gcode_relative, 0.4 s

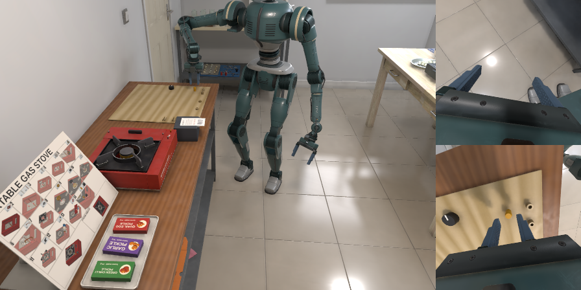R 353 -315 865, 0 -1 -100, -43 90 -1, 35. L 224 370 468, 51 -17 -84, -35 -94 -2, 110. Base. Camera 1903 839 1618, -71 -46 -53, -53 85 -1

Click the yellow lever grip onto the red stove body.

T1 G91 G1 X1.1 Y-0.7 Z-31.3
